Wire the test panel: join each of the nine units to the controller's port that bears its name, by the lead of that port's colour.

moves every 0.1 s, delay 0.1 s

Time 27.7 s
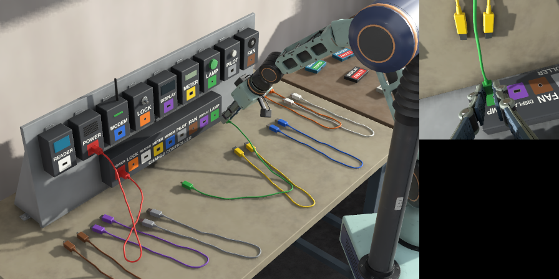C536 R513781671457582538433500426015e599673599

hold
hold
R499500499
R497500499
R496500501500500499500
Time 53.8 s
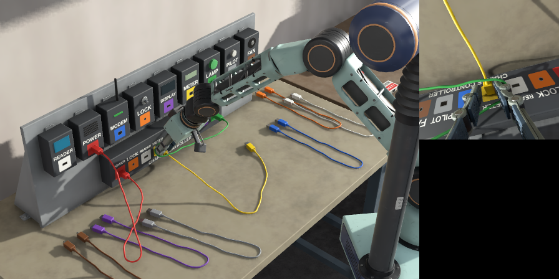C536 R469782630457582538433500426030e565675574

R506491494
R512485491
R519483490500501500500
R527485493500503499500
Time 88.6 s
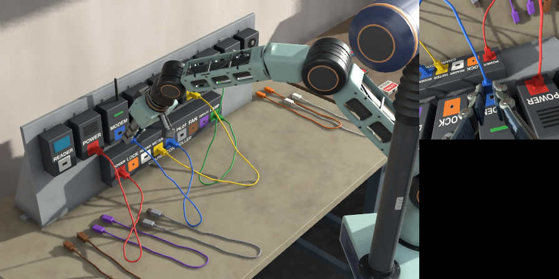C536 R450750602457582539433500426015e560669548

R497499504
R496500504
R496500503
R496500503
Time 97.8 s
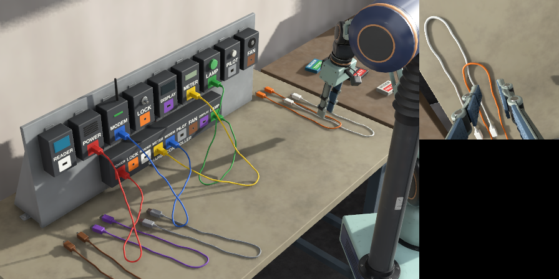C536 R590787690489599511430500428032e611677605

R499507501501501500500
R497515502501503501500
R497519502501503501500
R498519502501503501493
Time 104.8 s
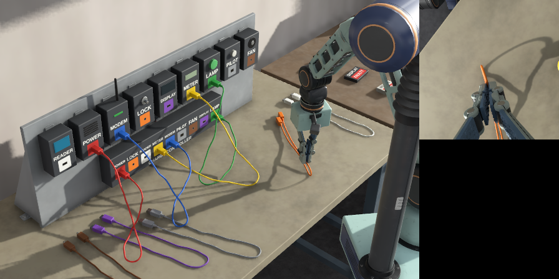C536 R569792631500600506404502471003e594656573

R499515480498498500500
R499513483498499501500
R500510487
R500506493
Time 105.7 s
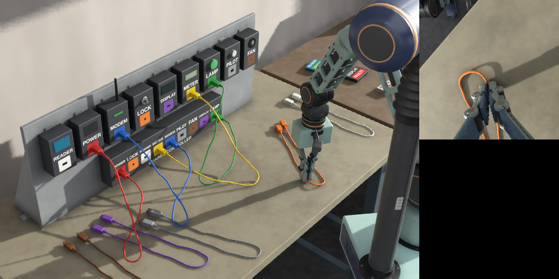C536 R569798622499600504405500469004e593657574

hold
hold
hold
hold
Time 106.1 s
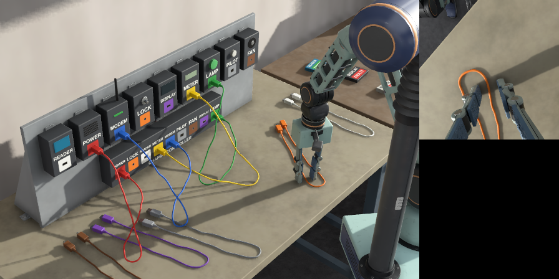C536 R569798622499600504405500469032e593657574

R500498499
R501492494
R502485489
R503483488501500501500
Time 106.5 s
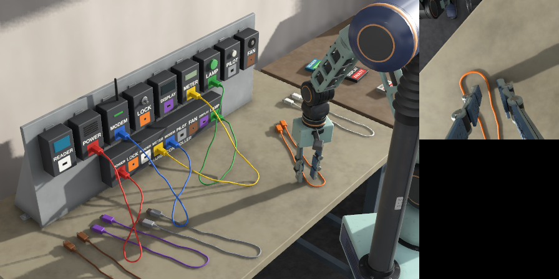C536 R569794619499600504405500469032e595654570

R502486492503500501500
R499490506505500501500
R495493521506501501500
R492494537509501502500
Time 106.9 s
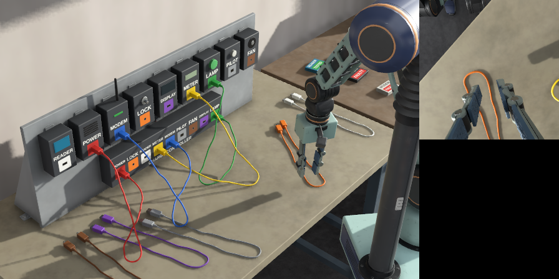C536 R569790622497599511405501470032e597652566

R490495545511501503500e491506507
R489493550512502504500e489507509
R488493551513502504500e490508510
R488493551513501503500
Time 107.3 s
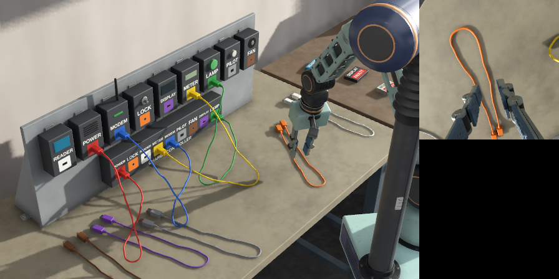C536 R564787643492596528404500472032e593655570

R489493550513501503500
R489492551513502504500
R489493550513502504500
R489499547512501503500
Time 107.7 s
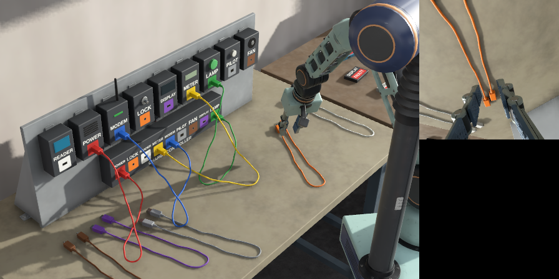C536 R558784665488588545403500474032e589660576

R490504543511501503500
R494509531508501502500
R497510518
R498507508502500501500
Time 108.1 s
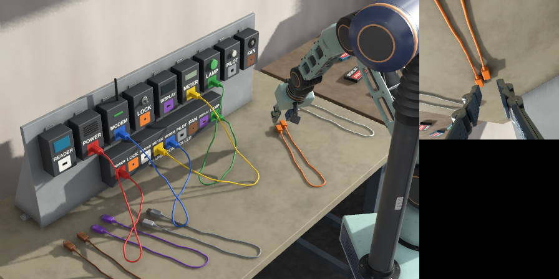C536 R555788680486583555403501475032e584667583

hold
hold
hold
R500507501500501500490
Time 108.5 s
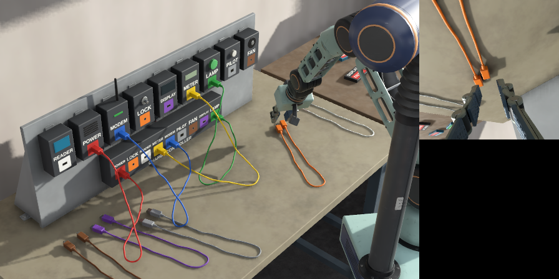C536 R555788680486582555403500475032e584667583

R501514503500503500500
R501518504500503500500
R500519504500502500500
R500517503
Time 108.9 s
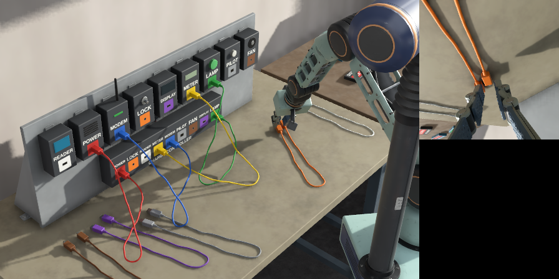C536 R555796682488582556402500479022e580672586

R500512503
R500506502
hold
R500502500500500500478
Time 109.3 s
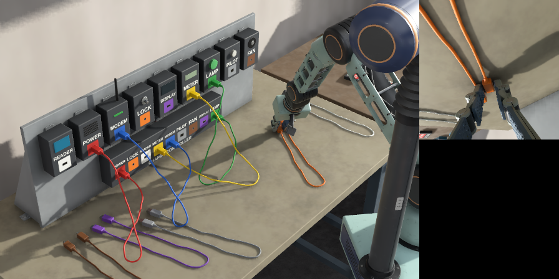C536 R555798682488582556402500479022e579674588

hold
hold
hold
hold
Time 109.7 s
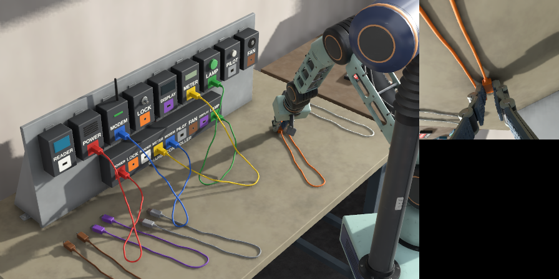C536 R555798682488582556402500479015e579674588

hold
hold
hold
R501492496
R502481491
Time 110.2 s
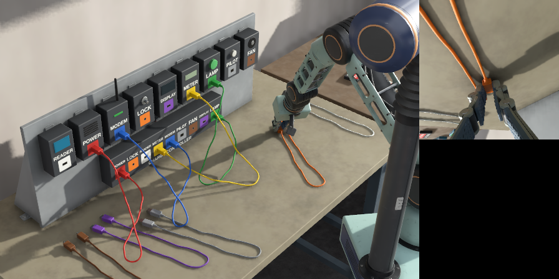C536 R555797682488582556402500479015e579673587

R503469483500499500500
R505464474500498500500
R507463466500497500500
R505465462500496500500
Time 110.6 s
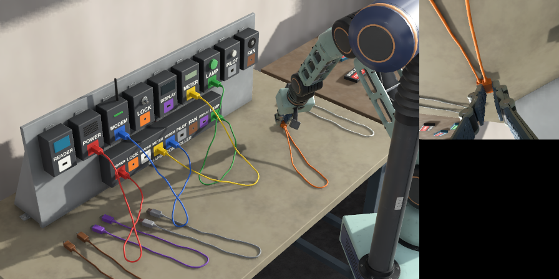C536 R557782671486582556403500476015e585661575

R499467460499495499500
R490471459499495499500
R478478461500494500500
R467485464500492500500
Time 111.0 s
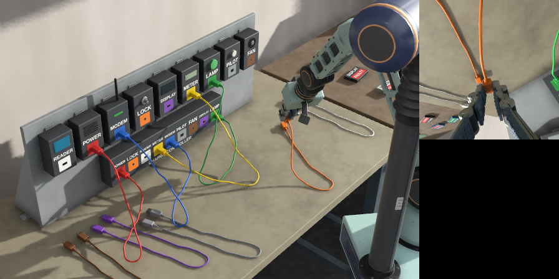C536 R555771656482582555405500469015e591651557

R461491467499492499500
R457492468499492499500
R456492468500491500500
R458492468500492501500
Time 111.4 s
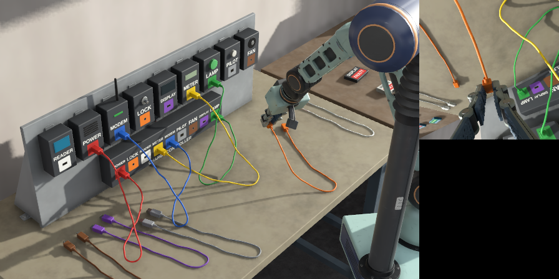C536 R538766641476582552409501458015e589650547

R458492468500492501500
R457492467500491500500
R457493468500492500500
R458493468500492500500
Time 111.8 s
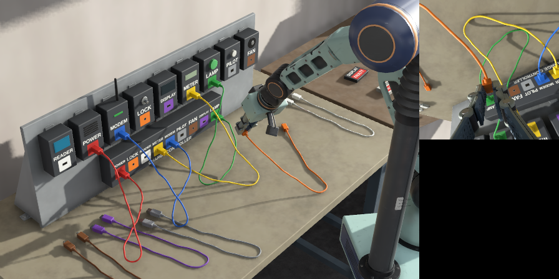C536 R520763626470582549415500447015e586650539

R458492469500492500500
R458492468499492501500
R459493468499492500500
R458492468500491500500
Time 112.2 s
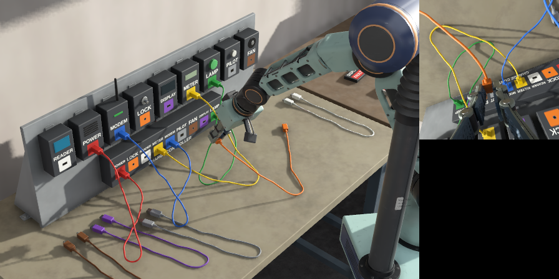C536 R499759610464582544423500436015e582652535

R456493468500491501500
R456496472500492501500
R457505483500493500500
R458515495500495500500
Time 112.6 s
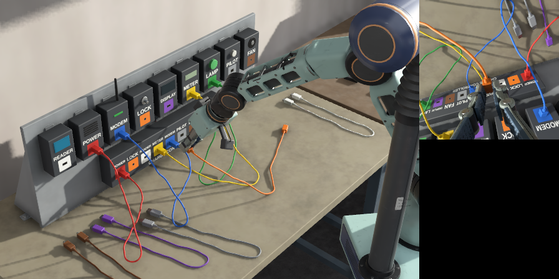C536 R480758598459582540431501428015e575656533

R463525511500497501500
R468531521
R474532524
R477528521
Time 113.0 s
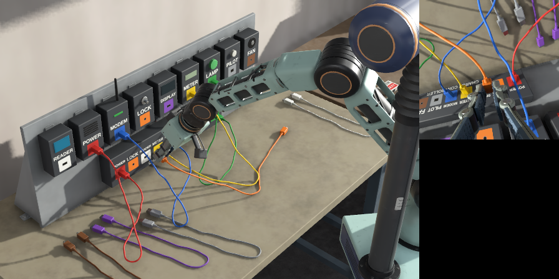C536 R465770605458582538433500426015e560668540

R480522511
R482518503
R486516502
R491515504
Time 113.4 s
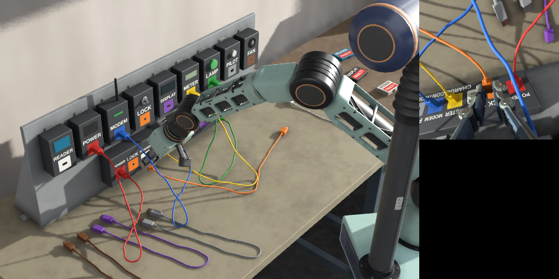C536 R458778607458582539433500426015e553676543

R497510504
hold
hold
hold
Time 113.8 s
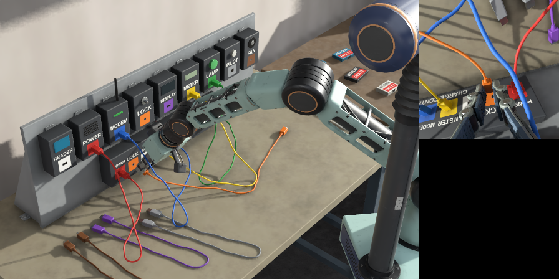C536 R457782608457582539433500426015e551678544

R499500500
R498498501
R497497501
R497498502
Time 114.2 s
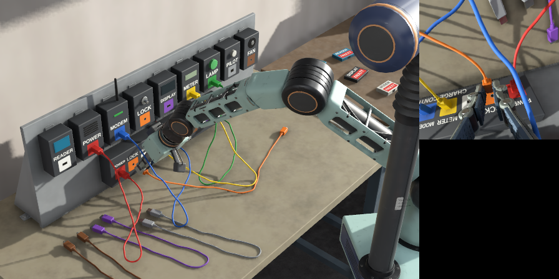C536 R456781609457582539433500426015e551678544

R496499504
R496500504
R496500504
R495500504
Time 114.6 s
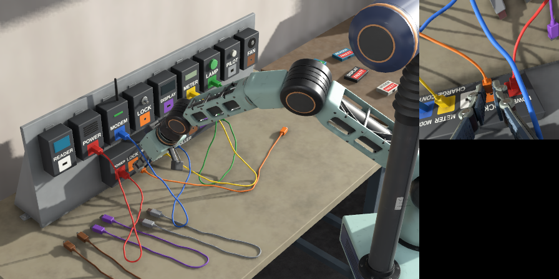C536 R454781610457582539433500426015e550680545

R496500504
R496500504
R495499505
R494499506
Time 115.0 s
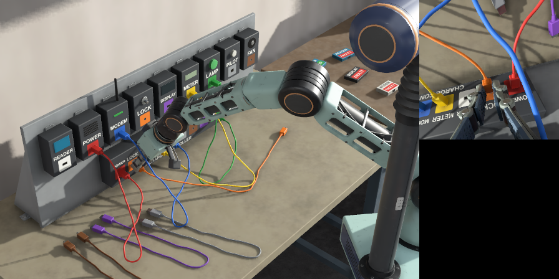C536 R453781611458582538433500426015e549681547

R492499507
R491499508
R490500509
R489500510
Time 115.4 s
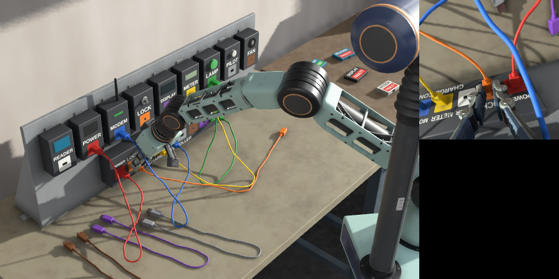C536 R452781612459583538433500426015e549683548

R489500510
R488499511
R486499512
R484499514
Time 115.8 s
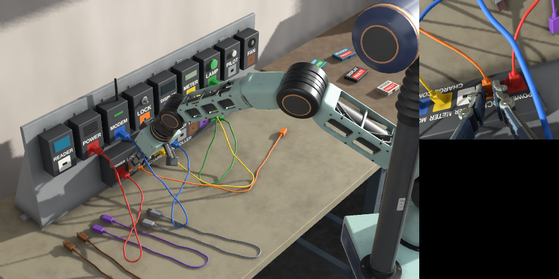C536 R452781612460584537433501426015e548684549

R483499515
R498504502500500500500
hold
hold
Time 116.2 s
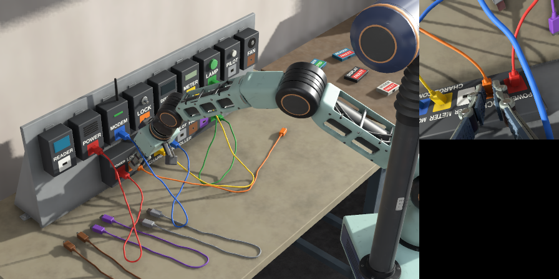C536 R452781612460584537433501426015e548683549

hold
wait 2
R499504500
R501504499
R502503498
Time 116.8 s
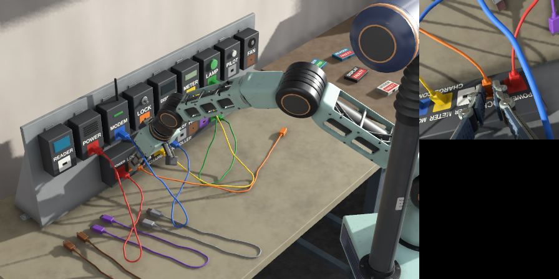C536 R452781612460584537433501426015e549683548

hold
hold
R500500500500500500500
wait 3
R500500500500500500517
hold
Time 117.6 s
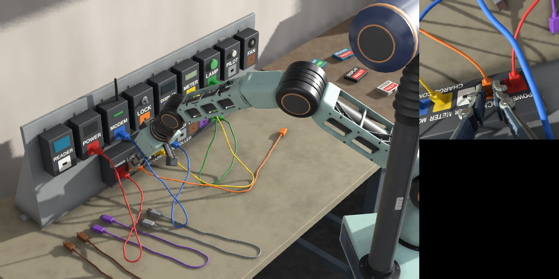C536 R452781612460584537433500426017e549682548

hold
hold
R502498498
R507492493500500499500
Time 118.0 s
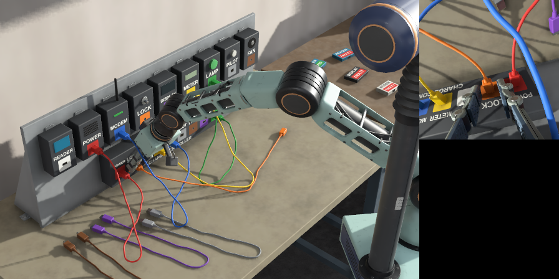C536 R452781612460584537433500426032e549682548

R513484487500501499500
R519475481500503500500
R524469477500506500500
R526467475499507500500
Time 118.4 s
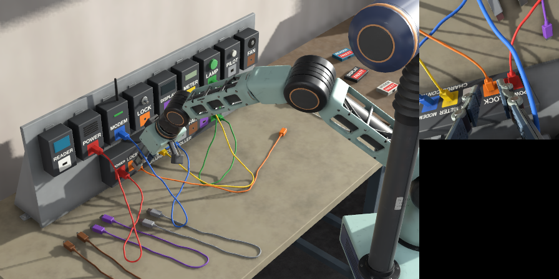C536 R460771605461584539430501429032e556672540

R528466474499508499500
R530466476500508499500
R532469481500509499500
R536478493500511499500
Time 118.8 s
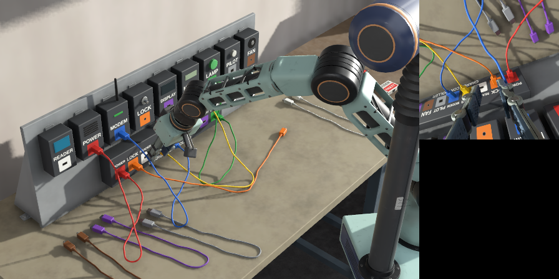C536 R471758595465584542423500436032e568661528

R538488507500513499500
R539499521500514499500
R539506531501515500500
R538510535501515500500
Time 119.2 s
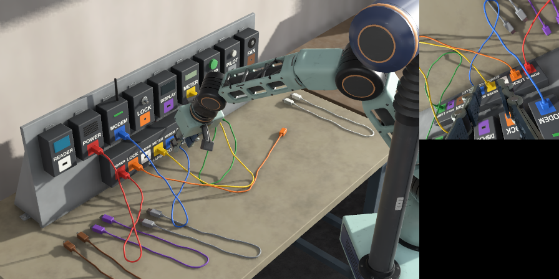C536 R490754603475583549411500454032e574657526

R538510534500515499500
R538510535500515499500
R538510535501514500500
R538510534501514500500
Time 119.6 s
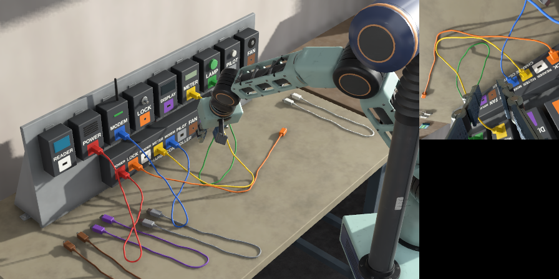C536 R506759618487583554403501475032e572658528

R538510534500514500500
R537510533500514500500e489507509
R539510534501514500500
R538509534501514500500
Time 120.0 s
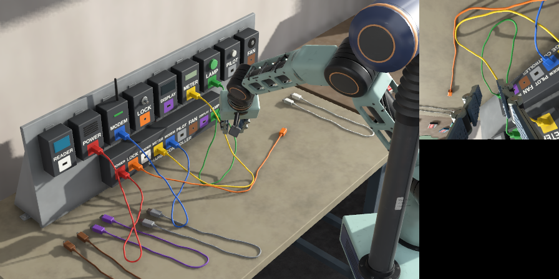C536 R523763633498583556400500496032e568661532

R538510535500515500500
R536510534500514500500
R535512533501513500500
R533516535501513500500
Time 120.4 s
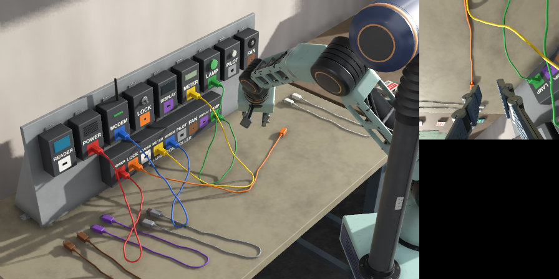C536 R537767647509583555401500515032e563665541

R529522536501512500500
R523528536501509500500
R518530534500507500500
R516530532500506500500
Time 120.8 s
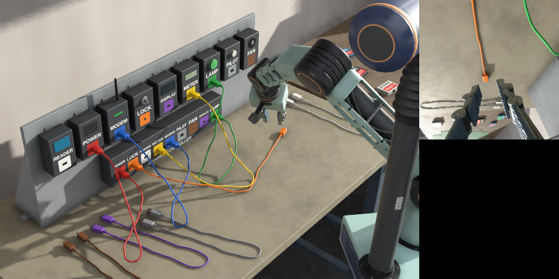C536 R549778663518583553405500531032e557675556

R512527527501505500500
R509520520501504500500
R505512512500502500500
R503505505500501500500
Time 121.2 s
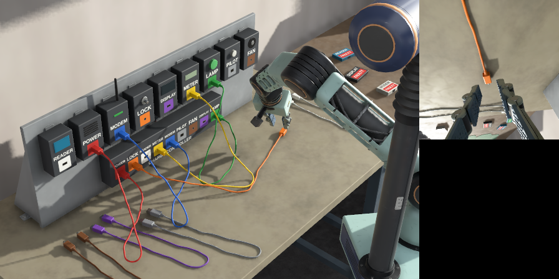C536 R553788673522582552408501538032e553683565

hold
hold
hold
R503505504501502500500
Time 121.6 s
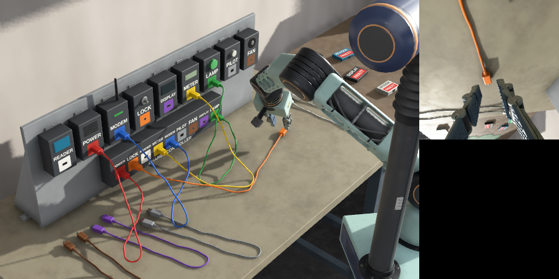C536 R554789674523583552408501539032e553683565

R505511508501503501500
R506516509501503501500
R506517508501503500500
R503515505
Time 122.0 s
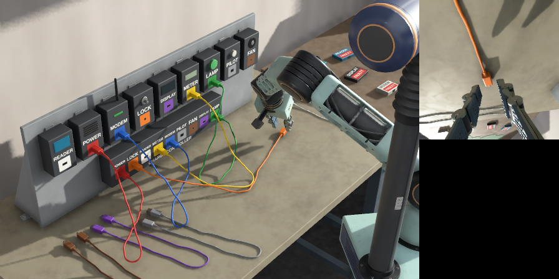C536 R556795677524582552410499543032e551689569

R502512503
R501507502
hold
hold
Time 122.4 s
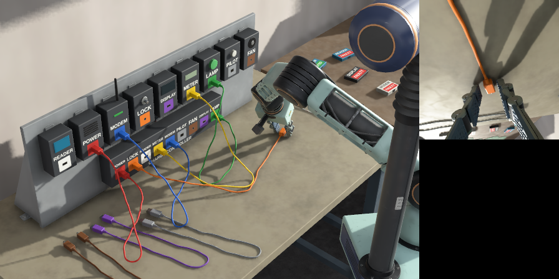C536 R557798678525582552410500544032e551691571

R500500500500500500468
hold
hold
hold
